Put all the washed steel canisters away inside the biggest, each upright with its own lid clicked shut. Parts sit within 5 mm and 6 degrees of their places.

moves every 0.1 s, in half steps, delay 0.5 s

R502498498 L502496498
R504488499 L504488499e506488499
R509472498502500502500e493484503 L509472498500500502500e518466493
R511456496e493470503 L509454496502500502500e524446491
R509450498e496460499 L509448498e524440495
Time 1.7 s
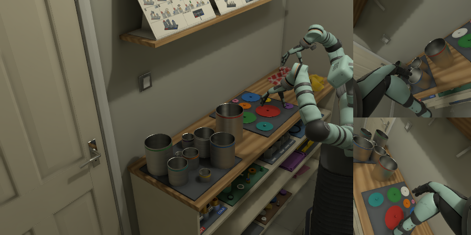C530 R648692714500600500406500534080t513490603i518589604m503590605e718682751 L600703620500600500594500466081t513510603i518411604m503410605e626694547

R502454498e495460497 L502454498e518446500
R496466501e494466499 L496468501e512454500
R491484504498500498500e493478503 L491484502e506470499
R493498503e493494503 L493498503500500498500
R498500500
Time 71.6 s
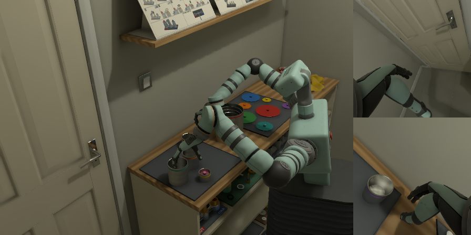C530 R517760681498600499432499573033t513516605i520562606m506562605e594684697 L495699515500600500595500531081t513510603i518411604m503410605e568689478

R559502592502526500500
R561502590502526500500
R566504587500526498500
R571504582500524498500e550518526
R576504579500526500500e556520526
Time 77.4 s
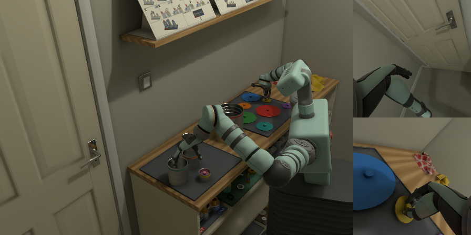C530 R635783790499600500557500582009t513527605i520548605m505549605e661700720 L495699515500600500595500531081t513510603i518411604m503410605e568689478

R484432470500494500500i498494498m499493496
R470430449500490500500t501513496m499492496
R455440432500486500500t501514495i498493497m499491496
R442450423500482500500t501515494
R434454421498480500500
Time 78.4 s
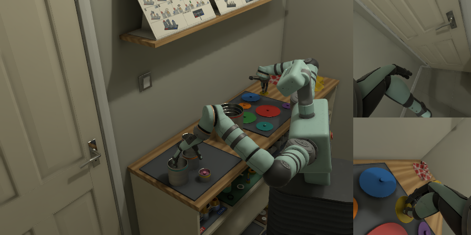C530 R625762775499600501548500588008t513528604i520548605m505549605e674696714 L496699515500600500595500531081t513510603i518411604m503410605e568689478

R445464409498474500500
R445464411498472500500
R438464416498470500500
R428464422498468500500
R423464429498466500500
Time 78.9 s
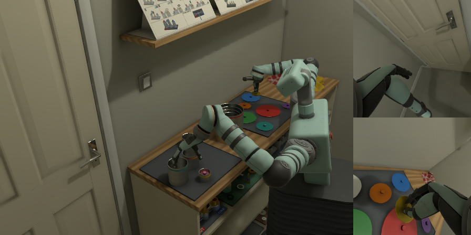C530 R607751753500600501527499596007t513528604i520548605m505549606e674696714 L495699515500600500595500531081t513510603i518411604m503410605e568689478

R420464431498466502500
R421466429498466502500
R423470425500464500500e423488507
R429480418500464500500e422484500
R434488413500464502500e424484495
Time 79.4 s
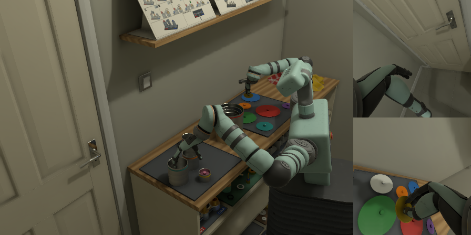C530 R590741730500600501500499600007t513528604i520548605m505549606e664694717 L495699515500600500595500531081t513510603i518411604m503410605e568689478

R439494410498464502500t500515495e424490493
R443496409498464502500
R448498404498464502500
R455498401500464500500
R462498396500464500500
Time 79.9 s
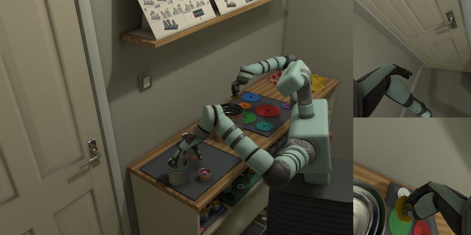C530 R568734710500600501467499595007t513528604i520548605m505549606e644691720 L495699515500600500595500531081t513510603i518411604m503410605e568689478

R468500396498464502500
R475502393498464502500
R481506392498464502500
R485518395498466500500
R486528397498466500500
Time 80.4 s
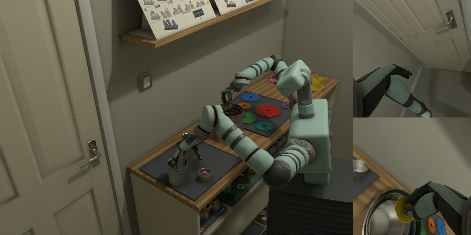C530 R553733684500600501437499578007t513528604i520548605m505549606e623689716 L495699515500600500595500531081t513510603i518411604m503410605e568689478

R480536400498466502500
R471540404498470502500
R461542410498472500500
R452542413498474500500e436540444
R450540414498476502500e439548439
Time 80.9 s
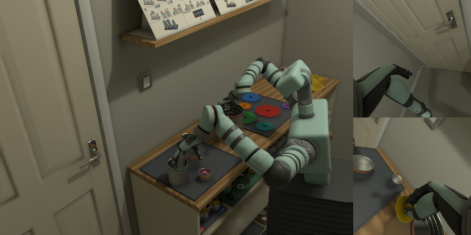C530 R545735654500600501415500553007t513528604i520548605m505549606e603688706 L495699515500600500595500531081t513510603i518411604m503410605e568689478

R448540414498478502500
R448540414498478502500t499514495m500491496
R450540414497478504500
R451540419497482504500
R454542425498484502500
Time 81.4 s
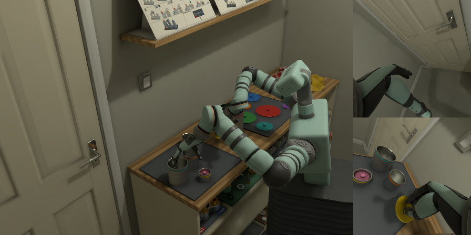C530 R536746628501600501404501527007t513528604i520548605m505549606e584695691 L495699515500600500595500531081t513510603i518411604m503410605e568689478

R465544442500486502500e479530441
R475542460499492504500e486526456
R486532477497496504500
R494522489
R498510498498498502500
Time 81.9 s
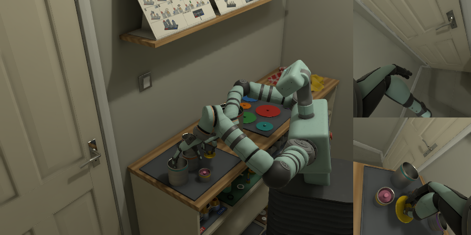C530 R521758604501600501400501508008t512528604i520548605m506549606e572705672 L495699515500600500595500531081t513510603i518411604m503410605e568689478

hold
hold
hold
hold
R504498503
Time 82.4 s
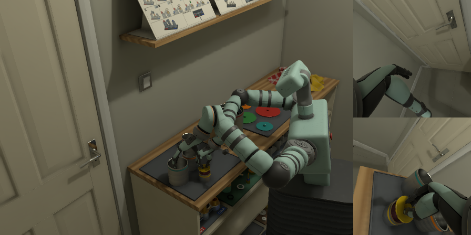C530 R515767593500600501400500501008t512528604i520547605m506549606e568711661 L495699515500600500595500531081t513510603i518411604m503410605e568689478

Rt501515495i499494498m499491495
R504498503
hold
R504496503
hold
R504498501502500500500
R506504499504500501500
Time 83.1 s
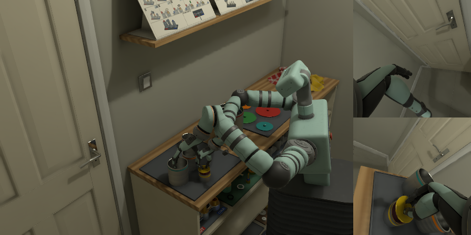C530 R514769593500600500400500500008t512528604i520547605m506549606e568712662 L495699515500600500595500531081t513510603i518411604m503410605e568689478

R506508499504500501500
R506512499504500501500
R506514501504500501500e498496487
R504516503e500494490
R502514502e500500492
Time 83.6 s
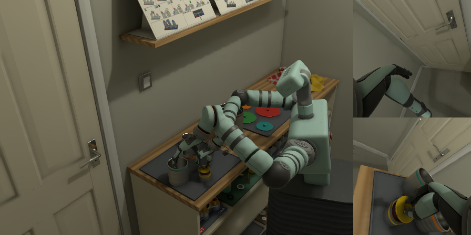C530 R515769594500600500400500500008t512528604i520547605m505549605e568712662 L495699515500600500595500531081t513510603i518411604m503410605e568689478

R504514501e499510496
R504516503
R502516502t502515495i499493498m500491497
hold
hold
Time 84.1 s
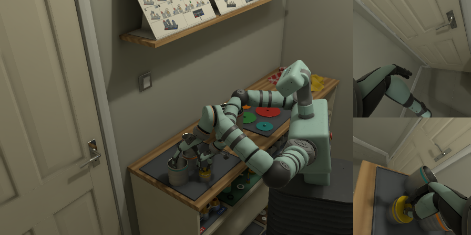C530 R515773593499600504400499500008t512528604i520547605m505549605e568711659 L495699515500600500595500531081t513510603i518411604m503410605e568689478

R502510502
R502502502
R502488502
R504470503
R503448505
R504432509500502500500
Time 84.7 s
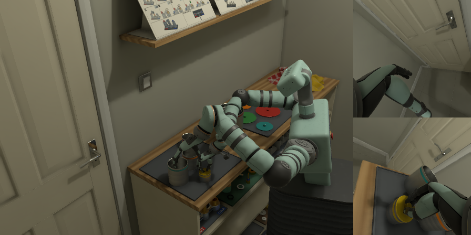C530 R515773593499600503400499500007t512528604i521547605m506550606e568711659 L496699515500600500595500531081t513510603i518411604m503410605e568689478

R502422519500504500500
R495418534500506500500
R489422553500508500500
R484432570500512500500e519472545
R483454584498516500500
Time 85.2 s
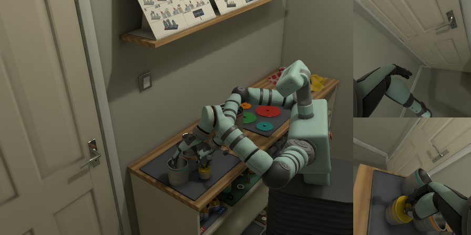C530 R515766594499600504400499500007t513528604i521547605m506550606e569707660 L495699515500600500595500531081t513510603i518411604m503410605e568689478

R481476594498518500500
R480490600500518500500
R479498602500518500500
R479502602500518500500
R479502602500516500500
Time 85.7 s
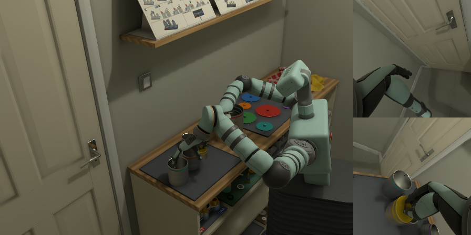C530 R512747605499600503400499507007t513528604i521547605m506550606e573695668 L495699515500600500595500531081t513510603i518411604m503410605e568689478

R480502600498516500500
R480502600498518502500e514520533
R480504596500516502500e510524529
R482508588500514502500
R486514571500512502500
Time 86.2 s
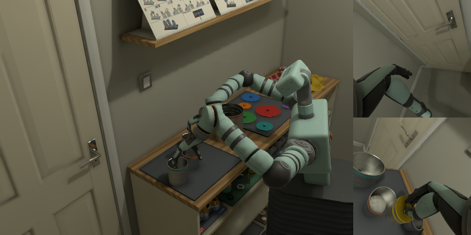C530 R506745633500600502403500524007t513528604i521547605m506550606e579695682 L495699515500600500595500531081t513510603i518411604m503410605e568689478

R492520551500508500500
R496520530500504500500
R499514514
R503506507
hold
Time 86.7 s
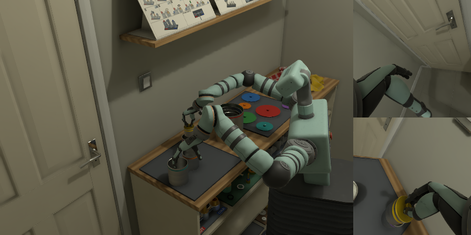C530 R499747659500600500408500538007t513528604i521547605m506550606e584699692 L495699515500600500595500531081t513510603i518411604m503410605e568689478

hold
R502496500
hold
R502498500502502502500
R502504500504502503500
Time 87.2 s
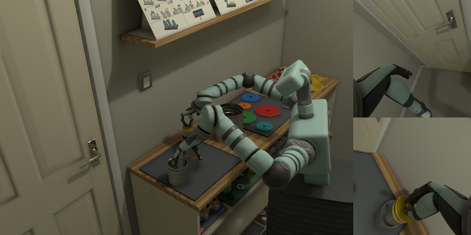C530 R498752667500600500409500542007t513528604i521547605m506550606e585702695 L495699515500600500595500531081t513510603i518411604m503410605e568689478

R504510499504500503500
R504516499503500505500
R502520498503500505500
R502526500
R504536501
R504546503
R502548502
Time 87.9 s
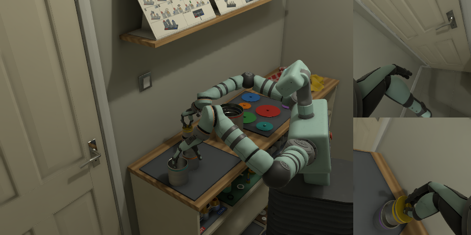C530 R497753667499600502410498543007t513528604i521547605m506550606e584703694 L495699515500600500595500531081t513510603i518411604m503410605e568689478

R502540500
R504530501
R504518501
R504508501
hold
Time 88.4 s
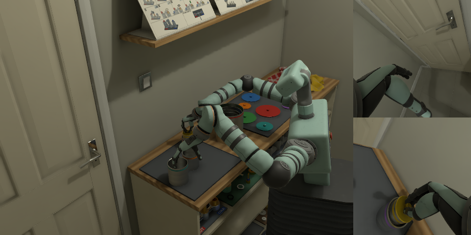C530 R497764667497600503410495542007t513528604i521547605m506550606e584708695 L495699515500600500595500531081t513510603i518411604m503410605e568689478

hold
Rt501511497i498495498m499493497
Rt500504499i499498499m500498499
R502490500t500499500i500501500m500501500
R502484500t500499500i500501500
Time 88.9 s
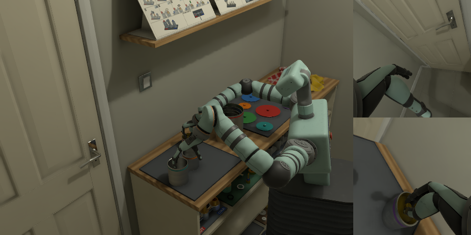C530 R497772667497600503410495543007t513528604i521547605m506550606e583712694 L495699515500600500595500531081t513510603i518411604m503410605e568689478

R504474501t500498500i500502500m500502500
R504468501t500498500i500502500m500502500
R502472500t500495500i500507500m500507500
R502480500i500507500m500506499
Rt500497500m500504499
hold
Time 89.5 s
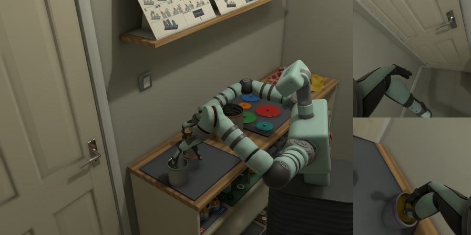C530 R497771667497600503410495543010t512527605i521549606m506551606e583712694 L495699515500600500595500531081t513510603i518411604m503410605e568689478

R504496503
hold
Rt500498500i499502500m500502500
R502488500t500494500i499506500m500505500
R502478500498500498500
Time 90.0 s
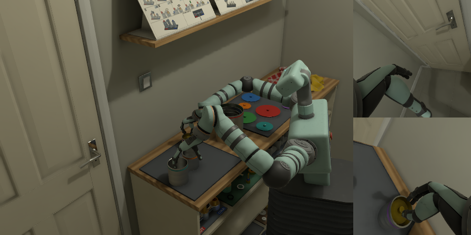C530 R497765667497600503410495543022t512522605i521556605m506557606e583709694 L495699515500600500595500531081t513510603i518411604m503410605e568689478

R502462500496500497500i500504500
R504454501495500497500
R504460503497500495500
R504472503498500498500
R502484500498500500500
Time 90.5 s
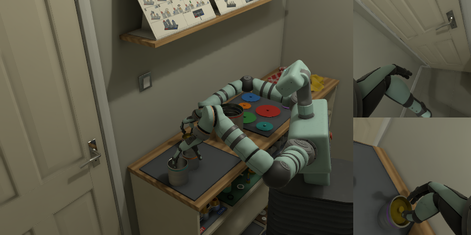C530 R497764667497600503410495542026t512520605i520559606m506559605e583708695 L495699515500600500595500531081t513510603i518411604m503410605e568689478

hold
hold
hold
B502503496
B506511486
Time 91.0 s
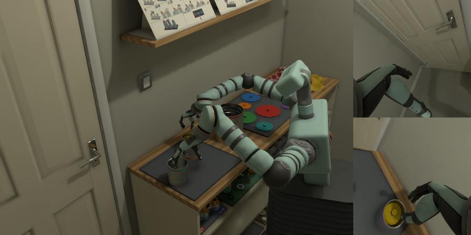C530 R497755667500600501409499543034t512516605i520562606m506562605e584703694 L495699515500600500595500531081t513510603i518411604m503410605e568689478

B513523472
B519534458
B525542447
B529548441
B530551437
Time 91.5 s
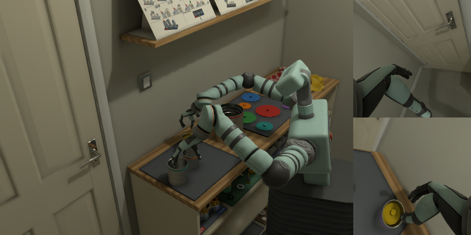C530 R498754668499600500410500543034t512516605i520562606m506562605e584703694 L494699516500600500596500530081t513510603i518411604m503410605e567689478

B530550437
B528546442
B524540450
B518531461
B511520475
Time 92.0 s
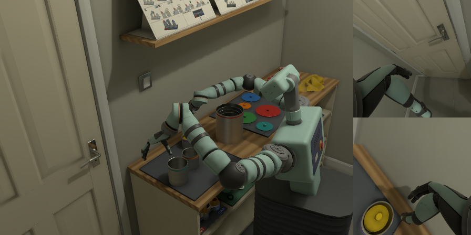C530 R494755678500600500420500559034t512516605i520562606m506562605e585703689 L463699530500600500599500511081t513510603i518411604m503410605e532689479

B504508490
R512494500
hold
hold
hold
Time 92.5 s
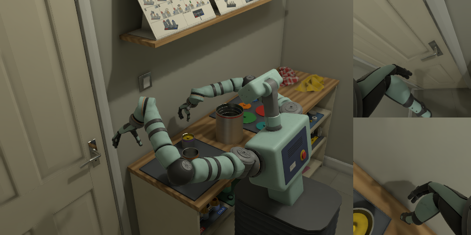C530 R494755690500600500432500574034t512516605i520563606m506562605e586703683 L435700550501600500600499492081t513510603i518411604m503410605e491689488

hold
hold
hold
hold
hold
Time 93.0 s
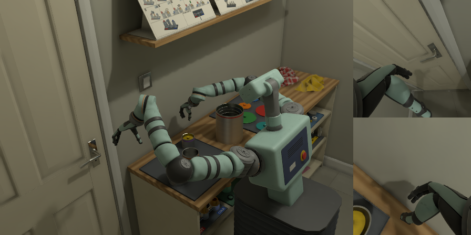C530 R496755690500600500433500574034t512516605i520563606m506562605e586703682 L436699551500600500600500491081t513510603i518411604m503410605e488689489

R509494504
R519492508500502500500
R536486513500506500500
R553478521500510500500
R570472528500512500500
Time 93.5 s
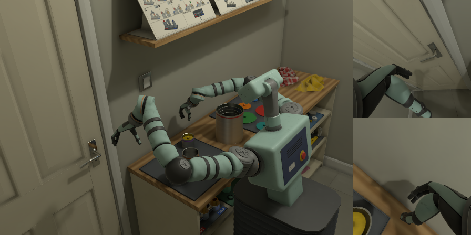C530 R495755690500600500433500574034t512516605i520563606m506562605e586703682 L435699551500600500600500491081t513510603i518411604m503410605e488689489

R585468536500514500500
R592464539498516500500
R594464540498518498500
R596464540498520498500
R596464542498520498500
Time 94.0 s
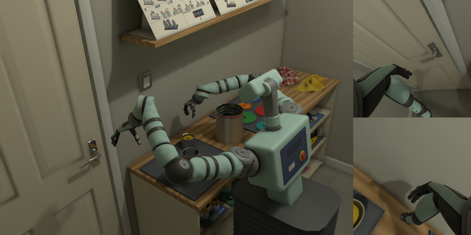C530 R502752693499600500436499577034t512516605i520563606m506562605e593701685 L435699551500600500600500491081t513510603i518411604m503410605e488689489

R598468542500522498500
R599474543500522500500
R599488543498522500500
R599502543498524498500
R599516543500524498500
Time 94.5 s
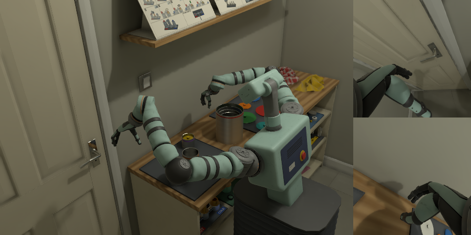C530 R529742705499600500451500587034t512516605i520563606m506562605e614694689 L435699551500600500600500491081t513510603i518411604m503410605e488689489

R598522542500524498500
R596524540500524498500
R596526540500524498500
R596528540500524500500
R596526540500524500500
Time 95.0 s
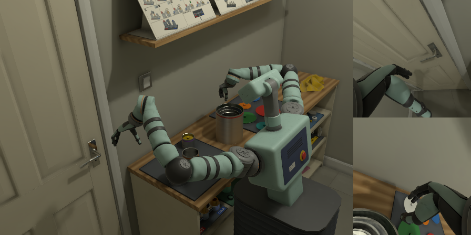C530 R556740717499600500470500596034t512516605i520563606m506562605e637692687 L435699551500600500600500491081t513510603i518411604m503410605e488689489

R596526540500524498500
R596526540500524498500
R596526540500524500500
R594526540500522500500
R596526540500522500500
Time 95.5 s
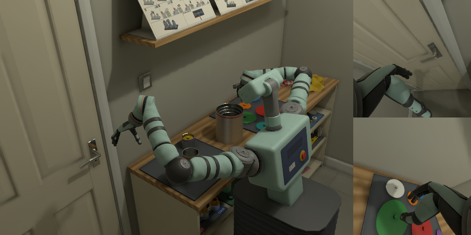C530 R582748729499600500493500600034t512516605i520563606m506562605e654695682 L435699551500600500600500491081t513510603i518411604m503410605e488689489

R596526540500522498500
R594526540500520498500
R594526540502520500500
R594526540502520500500
R596526540500518500500
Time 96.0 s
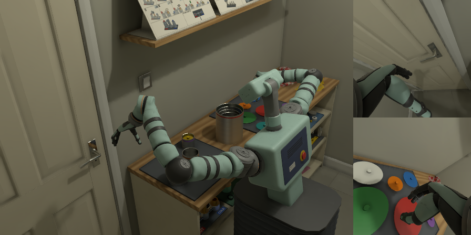C530 R609756741499600500515500599034t512516605i520563606m506562605e666696676 L435699551500600500600500491081t513510603i518411604m503410605e488689489

R594524538500516500500
R594526538502516498500
R590528537502516498500
R583530535500514498500
R564532527500510500500
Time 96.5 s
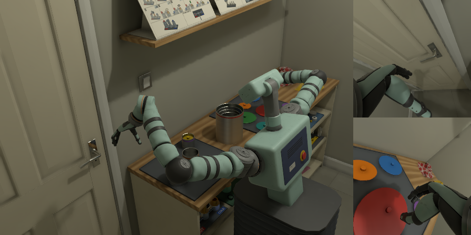C530 R633763751500600500533500595034t512516605i520563606m506562605e670697673 L435699551500600500600500491081t513510603i518411604m503410605e488689489

R545534519502508500500
R527526510
R514516503
R504506501
hold
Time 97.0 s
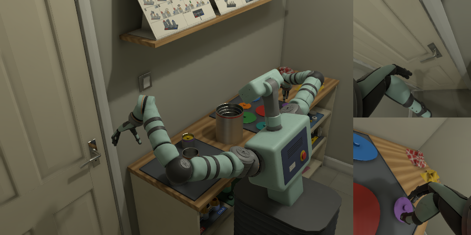C530 R660773763500600499547501588034t512516605i520563606m506562605e668699675 L435699551500600500600500491081t513510603i518411604m503410605e488689489

hold
hold
hold
R499496496
R497496493
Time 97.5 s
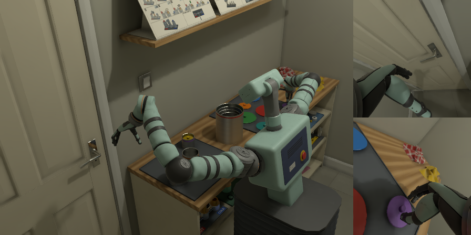C530 R665779766500600500550500587034t512516605i520563606m506562605e665702679 L435699551500600500600500491081t513510603i518411604m503410605e488689489

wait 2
R500502498t501503500i500498500m499498500
R500506498t501507500i500494500m499495500
R500512498m500495500
R500516498t500505500i500494500m500495500
R500514498t500505500i500494500m500495500
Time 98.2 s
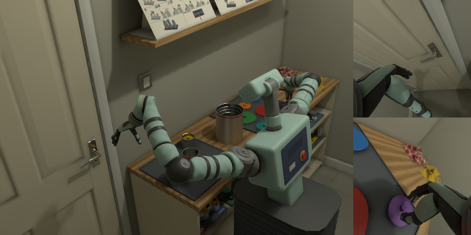C530 R664779765500600500550500587034t512516605i520563606m506562605e665702678 L435699551500600500600500491081t513510603i518411604m503410605e488689489

R500508498i500494500m500495500
Rt500504500i500494500m500495500
Rt500504500i500494500m500495500
Rt500505500i500494500m500495500
Rt500503500i500496500m500494500
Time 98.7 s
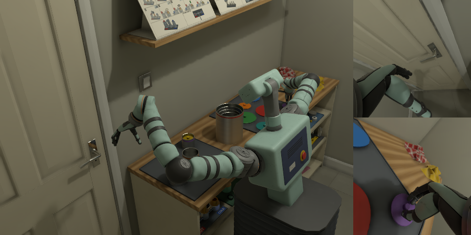C530 R664782765500600500550500587021t513522605i520556606m505557605e664703679 L435699551500600500600500491081t513510603i518411604m503410605e488689489

Rt500503499i499497499m500498499
Rt500509497i499495498m500496498
Rt501515494i498492496m500495496
Rt501515495i499493497
Ri499492497m499494497
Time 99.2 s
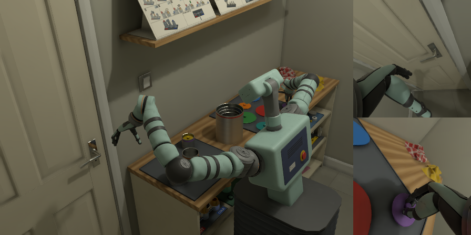C530 R664783765500600500550500587010t513527605i520549606m505550606e664704680 L435699551500600500600500491081t513510603i518411604m503410605e488689489

Rt501511497i499493498m499495498
R500488498
R498476498
R497456495t502512497
R491440492
R471432480500496500500
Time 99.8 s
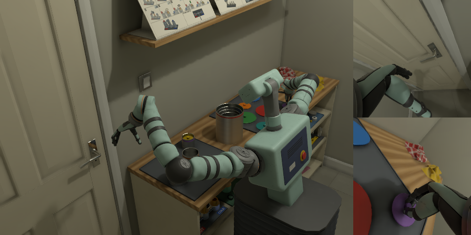C530 R664783765500600500550500587008t513528604i521548605m506550605e664704680 L435699551500600500600500491081t513510603i518411604m503410605e488689489

R449432469500492500500t502512496
R431440459500490500500t502514495i497492497m500494498
R418452451498488500500t502515495i497491497
R411460447498484500500t502516494m500493497
R409462447500484500500
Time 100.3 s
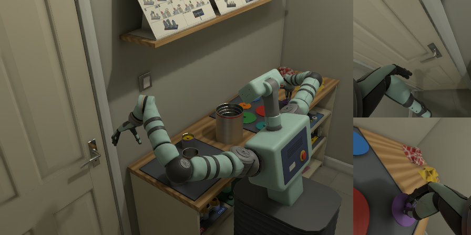C530 R662773764500600500549500587008t513528605i521548606m505549605e666701677 L435699552500600500600500491081t513510603i518411604m503410605e488689489

R411462445500484502500i498490496
R411462445498482502500
R409462445498480500500
R409464447498480500500
R409464447498480502500
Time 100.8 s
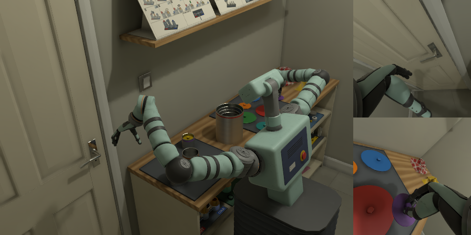C530 R644761753501600500540499592008t513528605i520548606m505549605e672695670 L435699551500600500600500491081t513510603i518411604m503410605e488689489

R409462447498478502500
R409462445498476502500
R411464445498476502500
R411464447498476500500
R409462447500474500500
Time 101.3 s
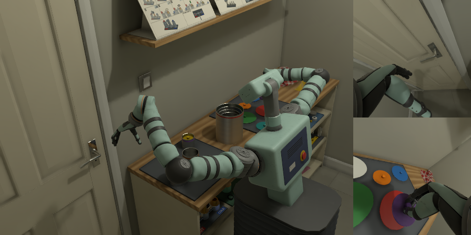C530 R617750738501600501522499598007t513528604i520548606m505549605e672694670 L435699551500600500600500491081t513510603i518411604m503410605e488689489

R409462447500474502500e450502533
R411466447498474502500e443494531
R411474445500474500500
R410482443500472500500
R407488444500472502500
